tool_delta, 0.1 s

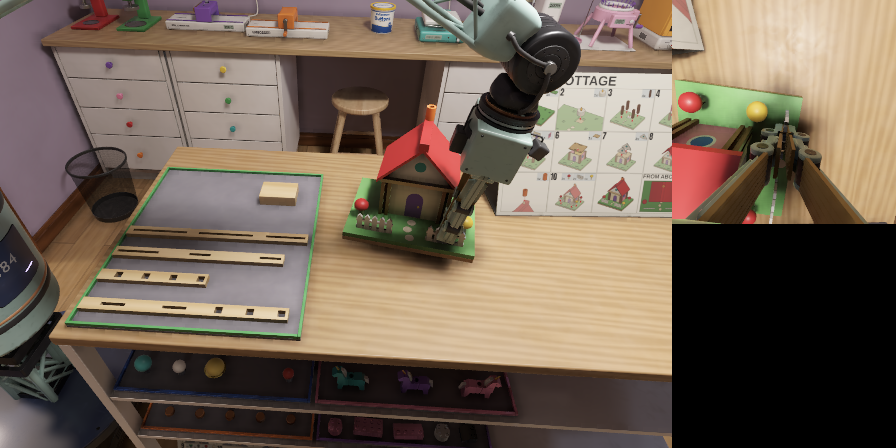R 225 521 584, -15 99 4, -25 0 -97, 4. Camera 578, 1 66 75, 100 -2 0

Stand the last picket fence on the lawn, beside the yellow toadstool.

R500500501500500500515
